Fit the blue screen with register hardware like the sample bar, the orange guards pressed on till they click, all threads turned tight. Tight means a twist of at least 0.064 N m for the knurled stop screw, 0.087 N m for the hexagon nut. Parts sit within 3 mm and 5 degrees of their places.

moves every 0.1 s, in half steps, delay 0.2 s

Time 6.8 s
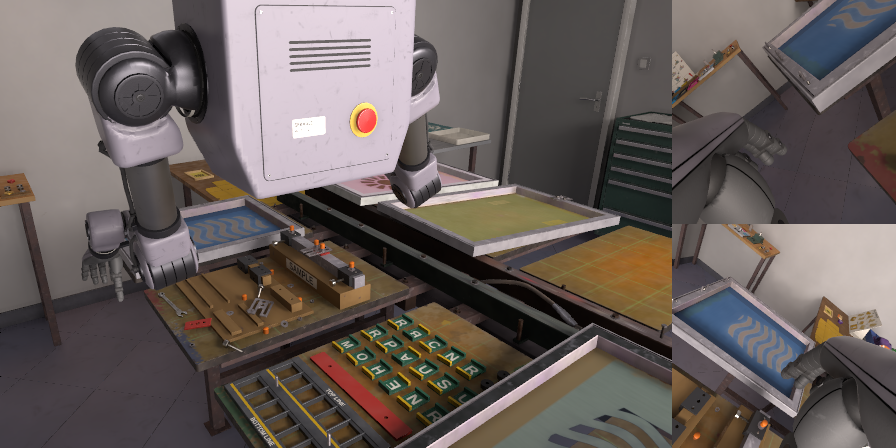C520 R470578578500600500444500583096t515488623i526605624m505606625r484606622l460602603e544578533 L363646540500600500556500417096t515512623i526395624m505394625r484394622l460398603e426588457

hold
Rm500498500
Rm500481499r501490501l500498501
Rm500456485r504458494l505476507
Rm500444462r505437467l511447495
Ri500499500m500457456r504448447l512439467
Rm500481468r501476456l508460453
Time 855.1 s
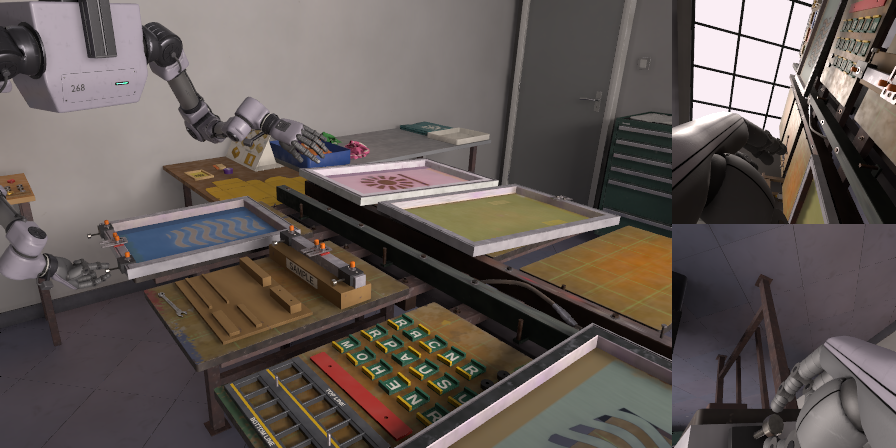C520 R338656582584500554475589539011t514527624i522564625m505543569r489541562l473539555e259576586 L480589633565574518449526582096t515512623i526395624m505394625r484394622l460398603e386577704

R498504500435502460500
R498504500471502485500
R500500498492502497500m500500501
hold
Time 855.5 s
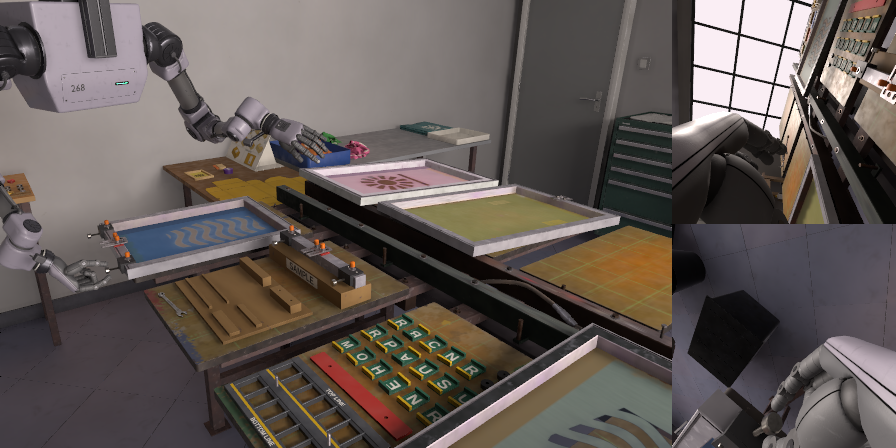C520 R338657582584499554508599489011t514528624i522565625m505543574r489540566l473537559e255569595 L480589633565574518449526582096t515512623i526395624m505394625r484394622l460398603e385577704

Ri500499500
Rt501504500i500496500
R502500500502502500500i500495500
Rt500504500i499495500
R500500500502502502500t500499500i499495500
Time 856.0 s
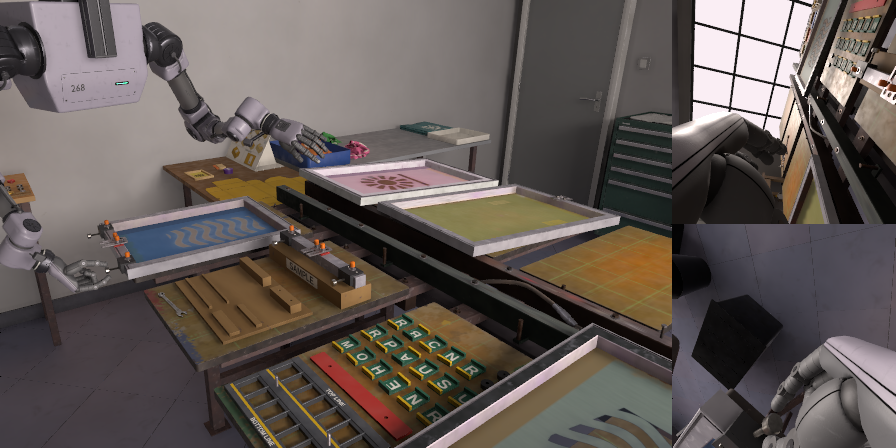C520 R338657582585500553508599488010t515528624i522564626m505543574r489540566l473537560e255568596 L480589633565574518449526582096t515512623i526395624m505394625r484394622l460398603e385577703

R500500500506500505500i499495500
R500500500511500507500t501500500i500498500
R500498500521500512500t501510498i499491496m500500499r500500499l500500499
R500498502530500519500t502519495i499483492m500500497r500500497l500500497
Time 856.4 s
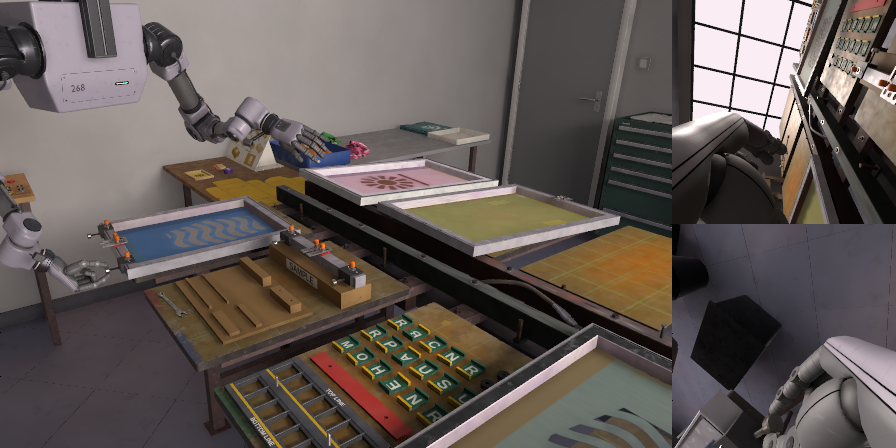C520 R338657582585500552506599490007t515529624i521559626m505543574r489540566l473537560e255568596 L480589633565574518449526582096t515512623i526395624m505394625r484394622l460398603e385577703

R500498502536500521500t502516495i499484493
R500498502536500521500m500500497r500500497
R500500502525498516500t503511497i499487495m500500497r500500497l500500498
R500500500511498507500m500500497l500500498
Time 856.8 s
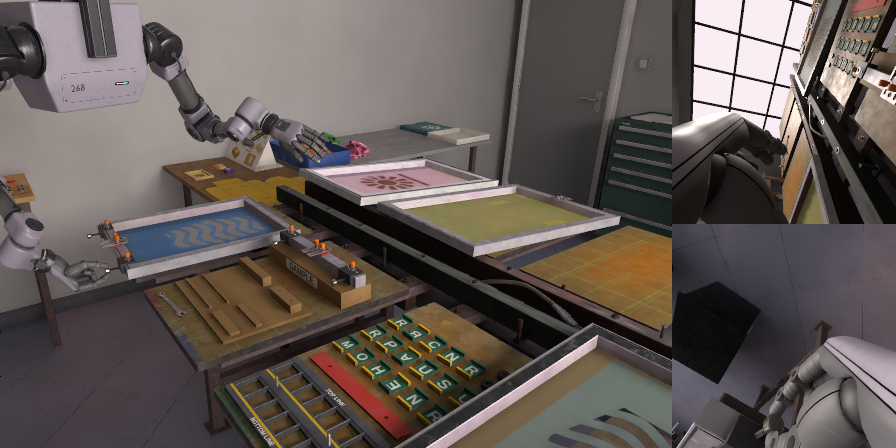C520 R338656582585500552495599509003t513532624i521557625m505543572r489540563l473538557e256570594 L480589632565574518449526582096t515512623i526395624m505394625r484394622l460398603e385577703

Rt505511497m500500497r500500497l500500498
Rm500500497r500501497l500500498
R500500502500500500500t506515496i499484494m500500497l500501498
R500500502513500509500t506519494i498481491m500500497r500501498l500501498
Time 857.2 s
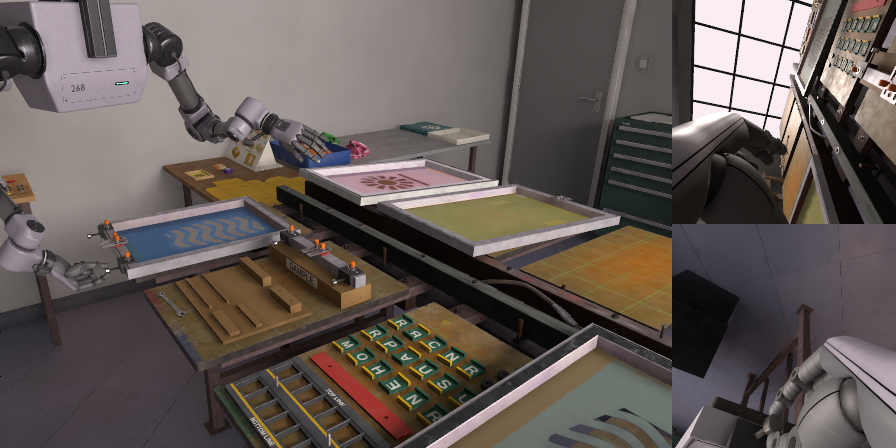C520 R338656582585500552488597520003t512532624i521557625m505543569r489540560l473538555e257572592 L480589633565574518449526582096t515512623i526395624m505394625r484394622l460398603e385577703

R500498502530500519500t506521493i498478490m500500497r500501498l500501498
R500498500540500524500t507524491i498476488m500501498
R500498502540500524500t507518494i499482492m500501498r500501498l500501499
R500498502528500519500t507512497i499487495r500501499l500501499
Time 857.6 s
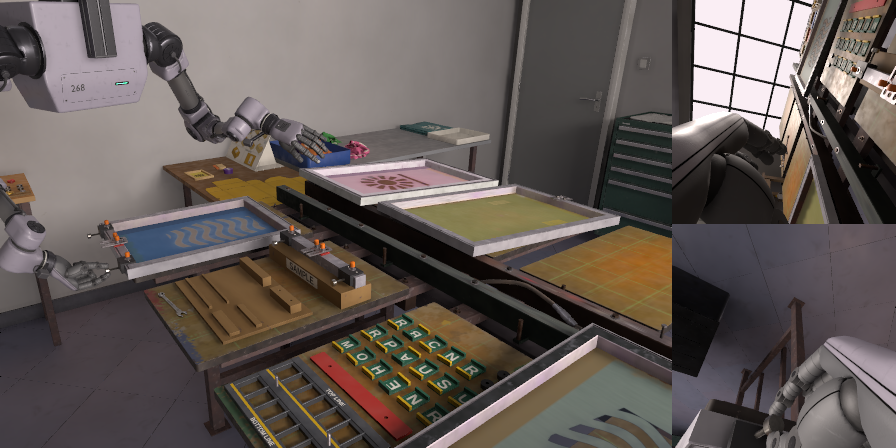C520 R338656582585500552482594529002t512533624i521557625m505543565r488542557l473538553e258573590 L480589632565574518449526582096t515512623i526395624m505394625r484394622l460398603e385577703

Rt508515495i499484493m500501499
Rt509518494i499481491l500501499
Rt509521492i498478489
R500500500502498500500t509525490i498475487
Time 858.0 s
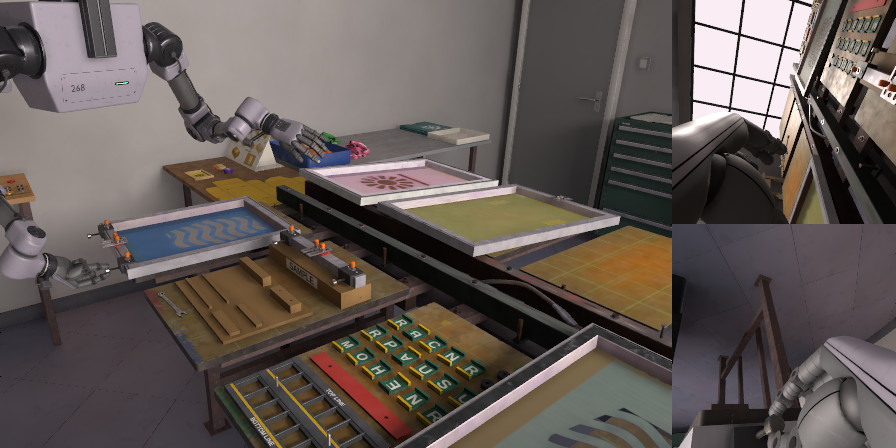C520 R338656582585501552471583547003t512533624i521557625m505545563r488543556l472539551e259576586 L480589632565574518449526582096t515512623i526395624m505394625r484394622l460398603e385577703

R500498500513498507500t510526489i498474486
R500498502529500517500
R500498502540500524500
R500498500542500526500
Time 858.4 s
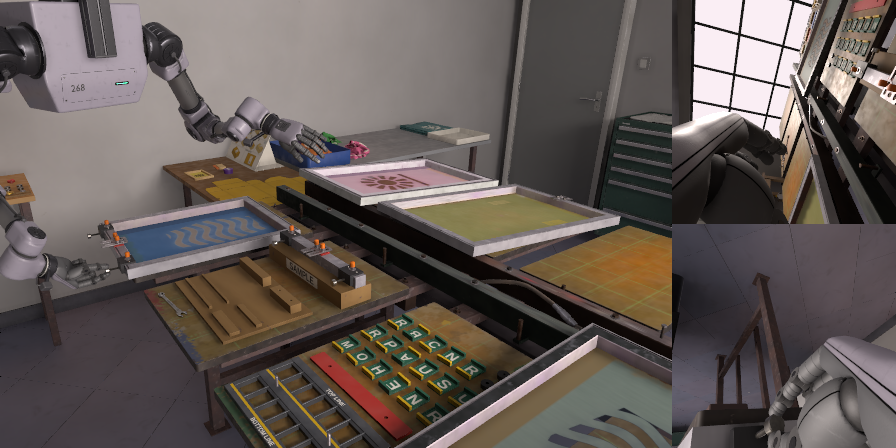C520 R338656582585500553469581549002t512533623i521557625m505545563r488543556l472540551e259577585 L480589633565574518449526582096t515512623i526395624m505394625r484394622l460398603e385577703

R502498500530500519500
hold
hold
R502500498511500507500t512525490
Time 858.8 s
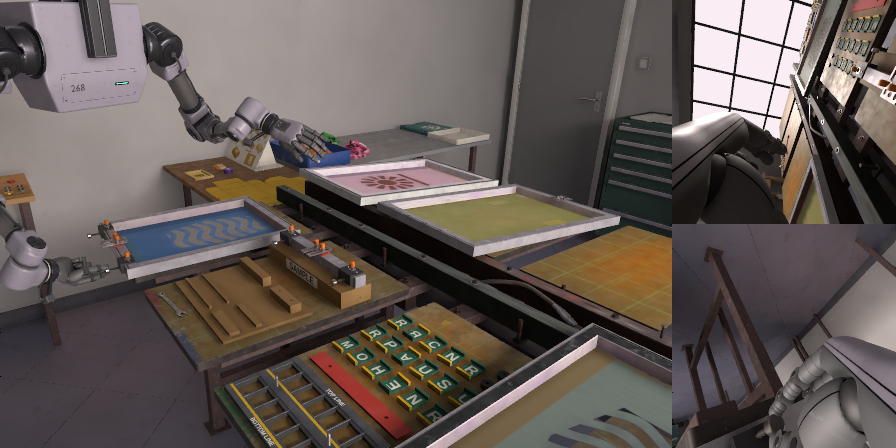C520 R338656582585501552458560568002t511534623i521556625m505545563r488543556l472540551e262581579 L480589633565574518449526582096t515512623i526395624m505394625r484394622l460398603e385577703

R502498498523500514500
R502498498529500517500
R502498498527500516500t513525490
R502500498527500516500
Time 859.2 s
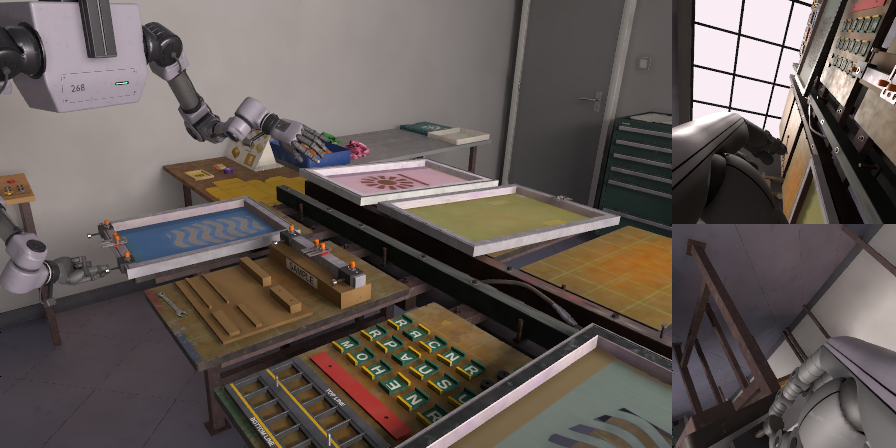C520 R338656582585501552455552573002t511534623i521556625m505545563r488543556l472540551e264582577 L480589633565574518449526582096t515512623i526395624m505394625r484394622l460398603e385577703

R502502498527500516500
R502502496517500510500t513526489
R502502496508500505500
hold
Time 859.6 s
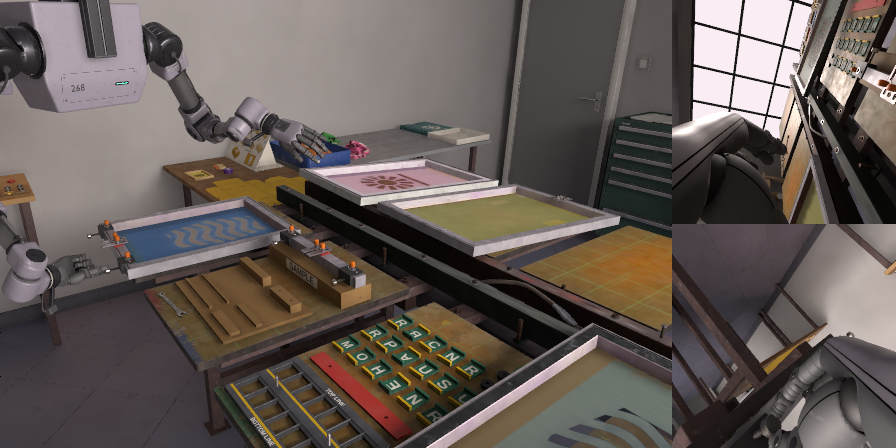C520 R338655582585500552450532581001t511534623i521555624m505545563r488543556l472540551e267584573 L480589633565574518449526582096t515512623i526395624m505394625r484394622l460398603e385577703

hold
R502504496496500500500t511520493i498481491
R502504496489500493500t504507498i499493497
R502504498454500472500t500499500i500501500
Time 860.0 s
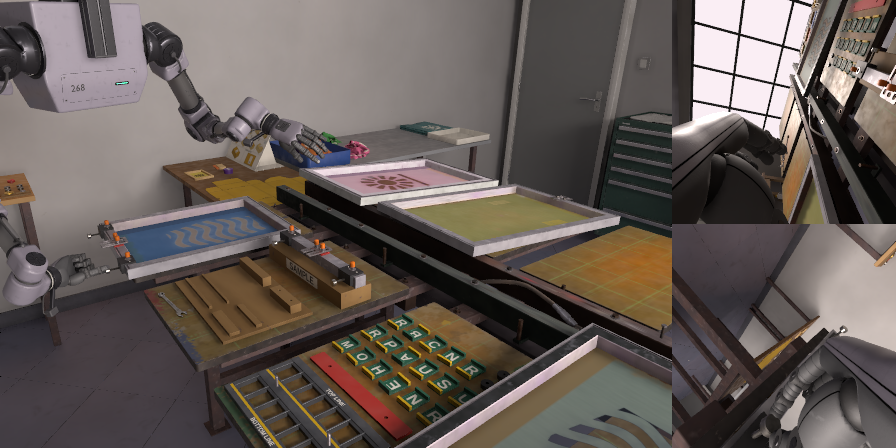C520 R338655582585500553450528582001t511534623i521555624m505545563r488543556l472540551e268585573 L480589633565574518449526582096t515512623i526395624m505394625r484394622l460398603e385577703

R502506498418502450500
R502506500401502439500t501499500
R502504500401502439500t501500500i500499500
R500500500433500460500t500498499i500501499
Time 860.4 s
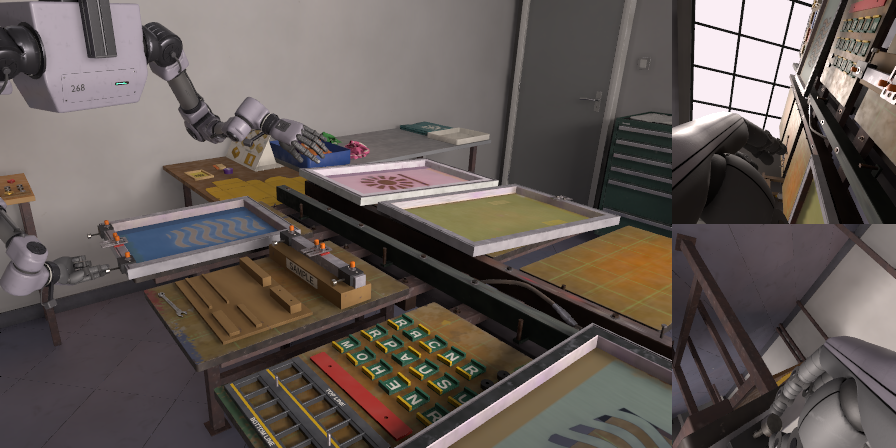C520 R338656582585500553457559569004t510532623i521558625m505545563r488543556l472540551e263581579 L480589633565574518449526582096t515512623i526395624m505394625r484394622l460398603e385577704

Rt500496499i500503499
Rt500497500
R500500498500502500500t500499500
hold
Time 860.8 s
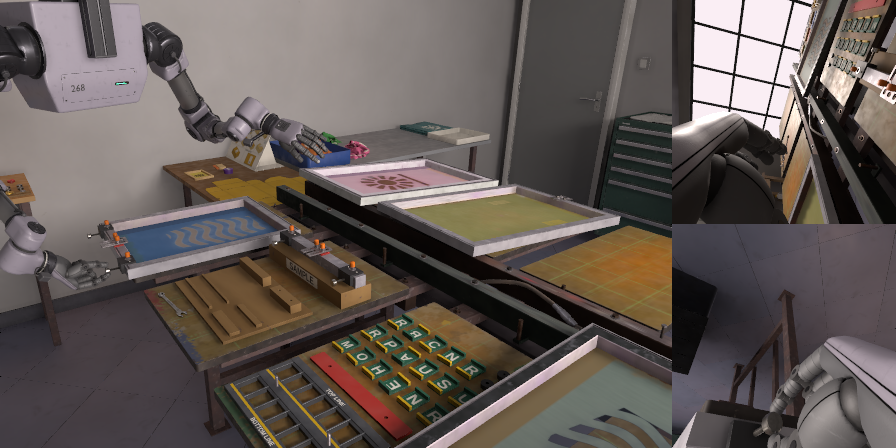C520 R338656582585500553480593532007t511530623i522560625m505545563r488543556l472540551e258574589 L480589633565574518449526582096t515512623i526395624m505394625r484394622l460398603e386577704

Rt502500501i500502501m500499504r500498504l500499503
Rt504499501m500498512r500497511l501497509
R500502500t504502501i500499501
Rt502504501i499497501
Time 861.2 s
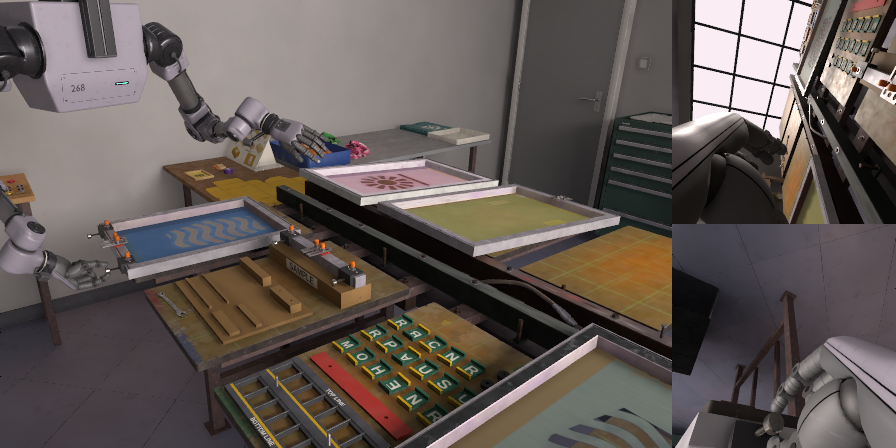C520 R338656582585500552480593532009t511529623i522562625m505545563r488542556l472540551e258573589 L480589633565574518449526582096t515512623i526395624m505394625r484394622l460398603e385577703

R500502500502500500500i500496500
R500502500504500502500t500502500i499495500
R500500500508500505500t500499500i499494500
R500500502511500507500
